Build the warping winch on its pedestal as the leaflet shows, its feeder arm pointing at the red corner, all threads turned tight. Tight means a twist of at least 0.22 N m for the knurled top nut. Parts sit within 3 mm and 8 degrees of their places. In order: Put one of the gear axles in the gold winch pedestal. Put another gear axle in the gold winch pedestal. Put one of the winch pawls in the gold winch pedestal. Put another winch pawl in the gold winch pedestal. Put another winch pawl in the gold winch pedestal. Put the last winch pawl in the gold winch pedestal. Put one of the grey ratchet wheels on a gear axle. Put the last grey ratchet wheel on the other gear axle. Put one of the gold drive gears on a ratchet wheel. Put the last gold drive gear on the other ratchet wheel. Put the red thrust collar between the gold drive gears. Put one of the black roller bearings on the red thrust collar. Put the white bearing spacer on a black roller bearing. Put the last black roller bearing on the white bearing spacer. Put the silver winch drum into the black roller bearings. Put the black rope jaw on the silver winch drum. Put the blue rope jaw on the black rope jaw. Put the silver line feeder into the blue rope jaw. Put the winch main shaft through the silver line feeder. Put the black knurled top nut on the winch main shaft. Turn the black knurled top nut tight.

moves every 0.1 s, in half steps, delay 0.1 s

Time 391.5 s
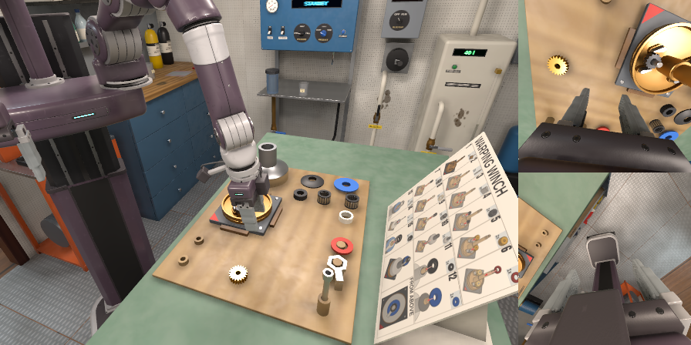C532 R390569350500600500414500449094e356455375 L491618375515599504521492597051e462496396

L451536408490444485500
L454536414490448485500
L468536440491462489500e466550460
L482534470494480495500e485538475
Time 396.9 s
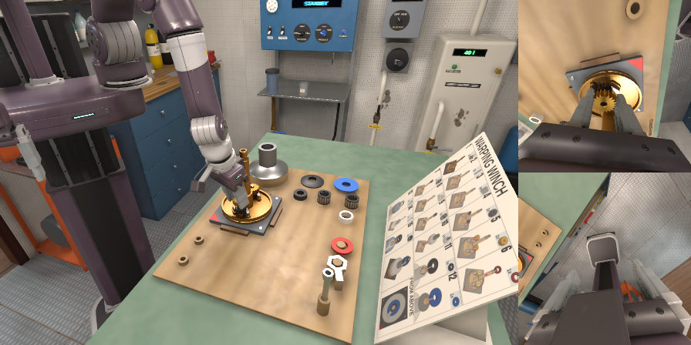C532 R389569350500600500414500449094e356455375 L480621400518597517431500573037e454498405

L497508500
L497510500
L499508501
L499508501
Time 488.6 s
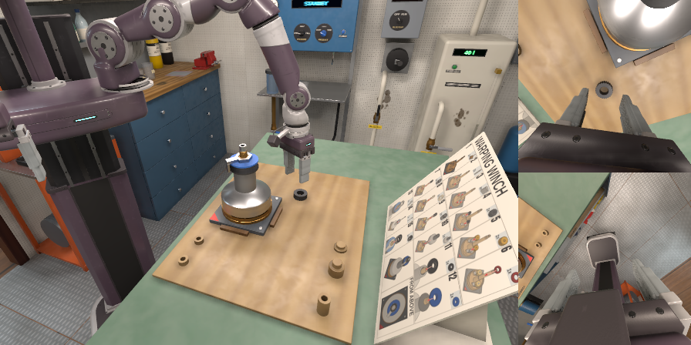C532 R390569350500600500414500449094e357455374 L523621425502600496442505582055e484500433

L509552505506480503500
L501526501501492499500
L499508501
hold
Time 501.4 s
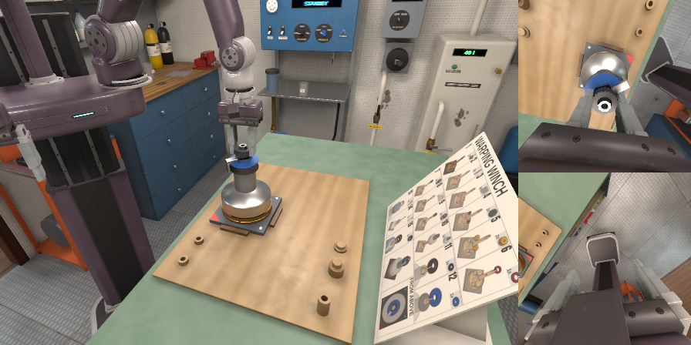C532 R389569350500600500414500449094e358454373 L486589410499600500408500539039e460467422

L500498500499624499500
L500498500500624500500
L500498500500622500500
L500498500499622499500
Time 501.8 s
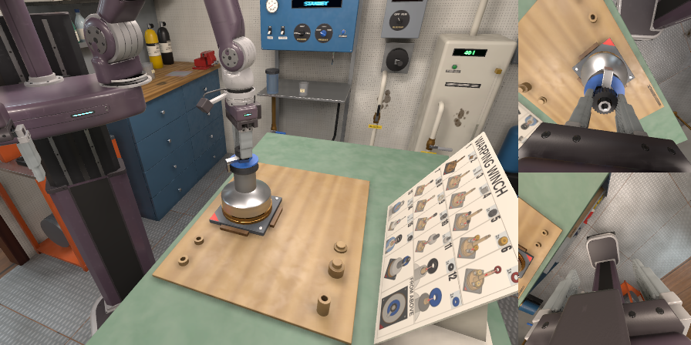C532 R389569350500600500414500449094e358454373 L486589410499600500474499597039e461467421

L500498500500622500500
L500498500500624500500
L500498500500624500500
L500498500500622500500
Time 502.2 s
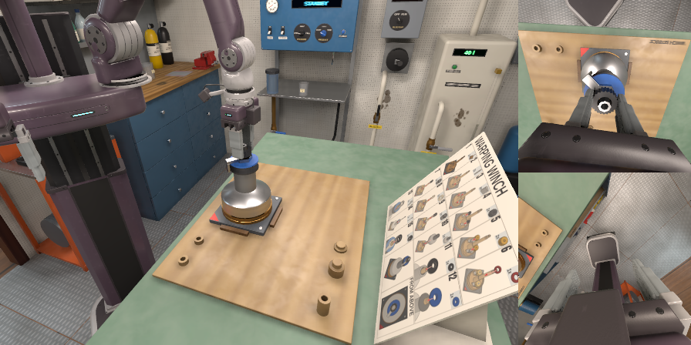C532 R389569350500600500414500449094e358454373 L486590411500600501559499581039e461467421

L500498500499622501500
L500498500499624501500
L499498499499624501500
L499498499500622500500
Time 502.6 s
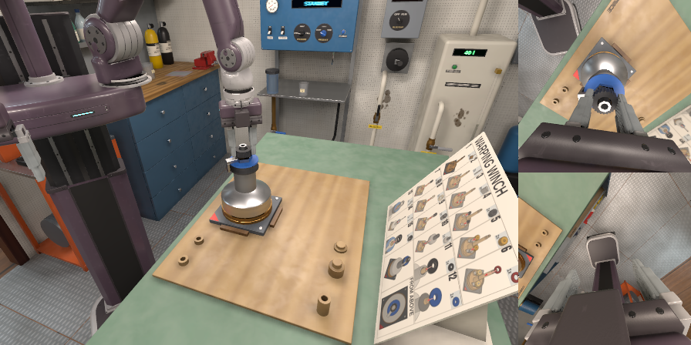C532 R389569350500600500414500449094e358454373 L486590411500600501600499504039e461467421

L499498499500622500500
L499498499500622500500
L499498499500622500500
L499498499500622500500
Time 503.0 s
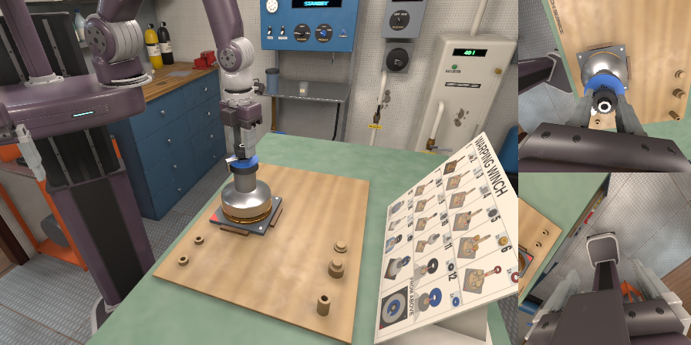C532 R389569350500600500414500449094e358454373 L486590411501600500566499425039e461467421

L499498499500624500500
L499498499500616500500
L499498499500574500500
hold
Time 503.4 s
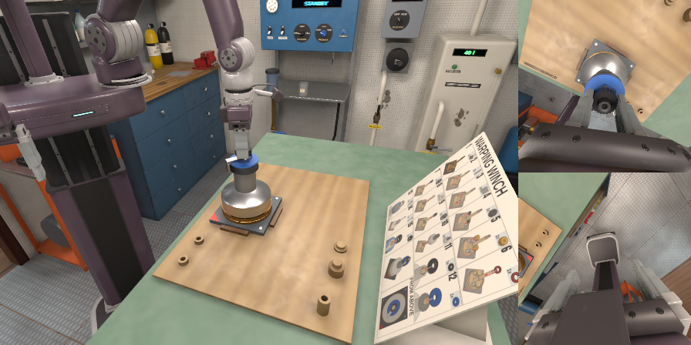C532 R389569350500600500414500449094e358454373 L486590410501600500488500401039e461467422

hold
hold
L497498500500450500512
L497498500500400500500
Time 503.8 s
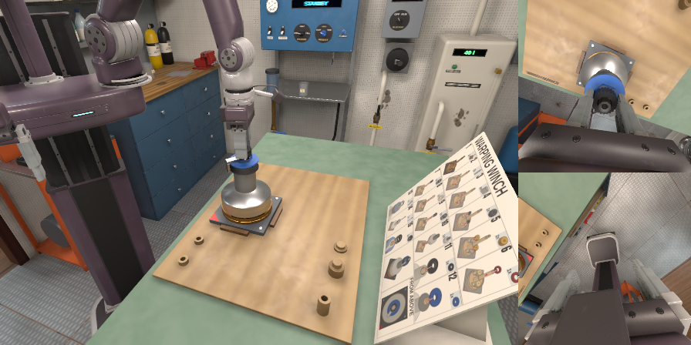C532 R389569350500600500414500449094e358454373 L486590410501600499486500401041e461467422

L497498500500378500500
L496498502500376500500
L496498502500376500500
L496496502500378500500
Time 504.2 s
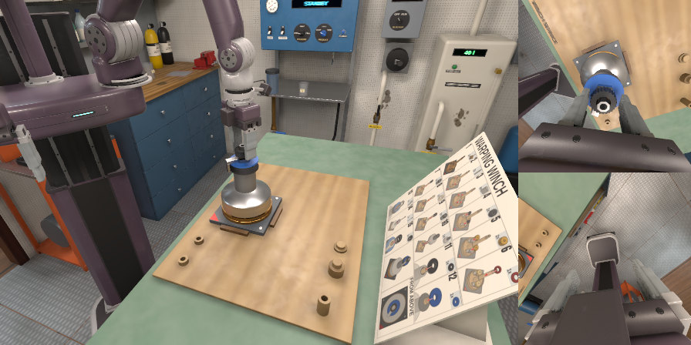C532 R390569350500600500414500449094e358454373 L486590410501600500567499426051e461467421

L497496500500378500500
L497498500500378500500
L497498500501378501500
L496498502500376500500
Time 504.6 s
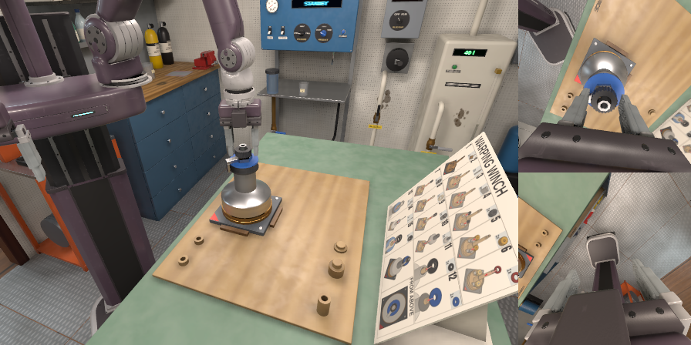C532 R390569350500600500414500449094e358454373 L486590410500600501600500506051e460467421

L496498502500378500500
L496498502500378500500
L497498500500378500500
L499498501500378500500
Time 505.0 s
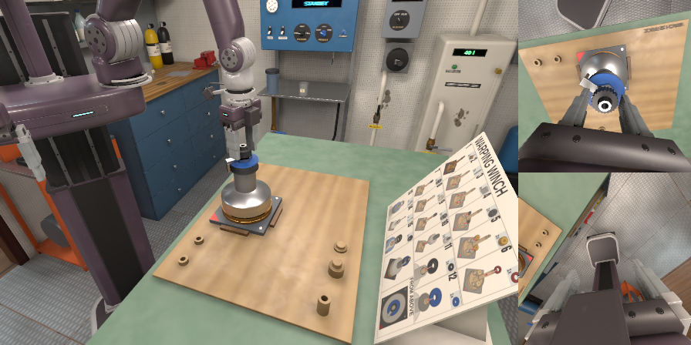C532 R389569350500600500414500449094e358454374 L486590410500600501558500582051e460468421

L499498501500376500500
L497498500500376500500
L496498502499378499500
L496498502499378499500
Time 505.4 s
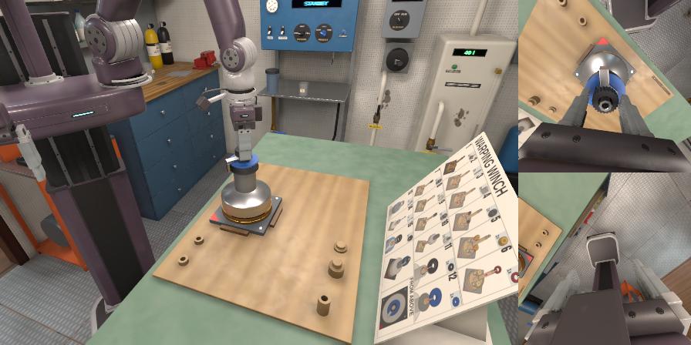C532 R390569350500600500414500449094e358454374 L486590410499600500472500596051e461468422

L497498500500378500500
L499496499500378500500
L497498500500378500500
L497498500500378500500
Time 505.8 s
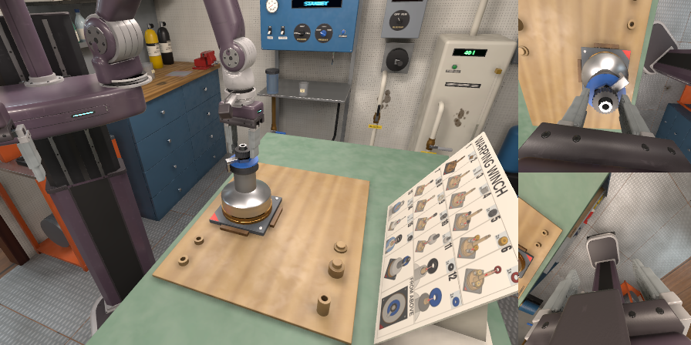C532 R390569350500600500414500449094e358454374 L486590410499600499408500538051e460468422

L496498502500376500500
L496496502501384499500
L496498502501428499500
L497498500500480500460
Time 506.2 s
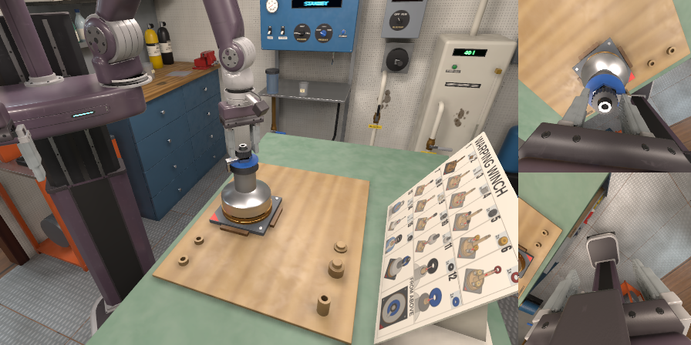C532 R390569350500600500414500449094e358454374 L486590410500600500410500457051e460468422

L497498500500546500460
L499498501500596500460
Re499500501 L499498501500620500500e507498498
L499498501499622499500
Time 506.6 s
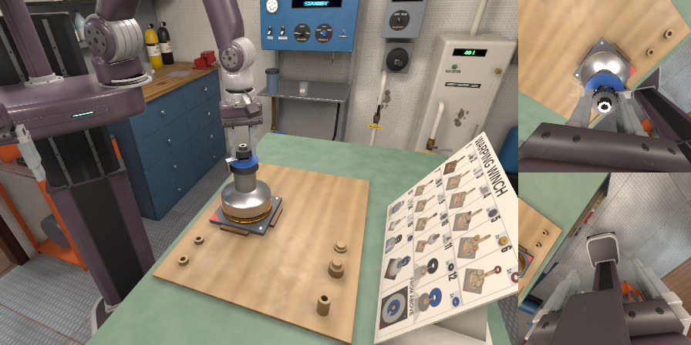C532 R389569350500600500414500449094e358454373 L486590410500600500400500496039e460468422

L499498501499624499500
L499498501500624500500
L499498501500622500500
L500498500500622500500
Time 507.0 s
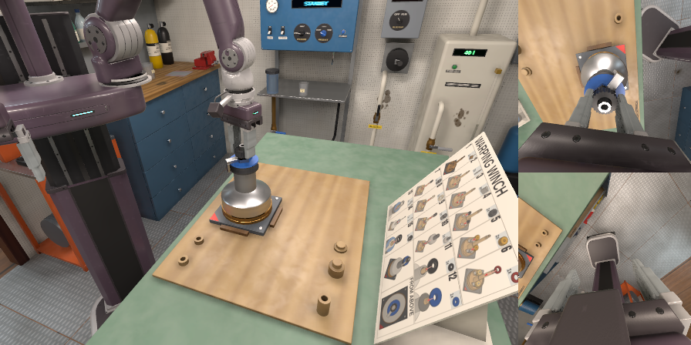C532 R389569350500600500414500449094e358454374 L486590410499600500435500576039e461468422

L500498500500622500500
L500498500500622500500
L500498500500622500500
L500498500499624499500
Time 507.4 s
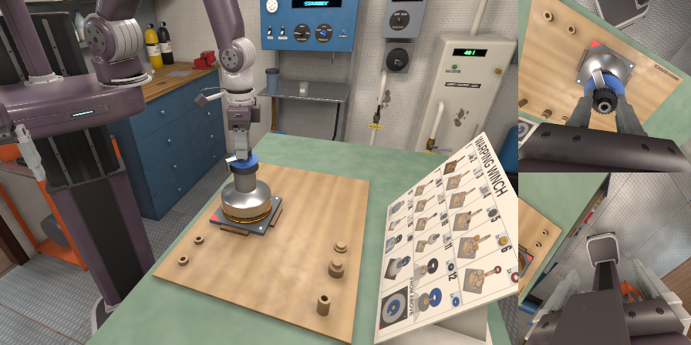C532 R389569350500600500414500449094e358454374 L486590411499600500518500598039e461468422

L500498500499624499500
L500498500500622500500
L500498500500622500500
L501498499499622499500
